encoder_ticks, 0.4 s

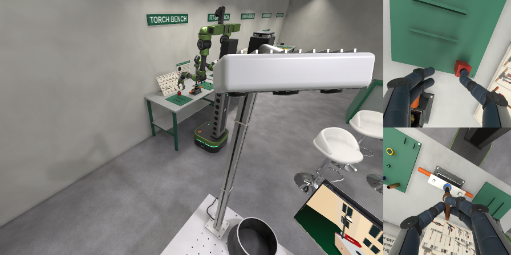R joints -30 -2 119 -43 -109 -111, 423 -106 1093, 0 0 -100, -55 84 0, 2, tips 0 -11 145, 12 5 145, -12 11 147. L joints -11 -2 90 -15 -50 -156, 508 163 913, -1 -1 -100, 99 14 -1, 47, tips 0 32 146, 12 -32 146, -12 -31 146. Torso joints 824. Base. Camera -1060 1830 1866, 51 -63 -59, -77 -64 1
1706,2030,3407,1561,809,789,2,0,-11,145,12,5,145,-12,11,147,1928,2023,3068,1877,1478,277,47,0,32,146,12,-32,146,-12,-31,146,824,0,0,2048

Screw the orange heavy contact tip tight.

1761,1956,3483,1772,1075,392,18,0,-18,146,12,17,147,-12,17,147,1927,2023,3068,1877,1478,277,47,0,32,145,12,-31,146,-12,-31,146,824,0,0,2048
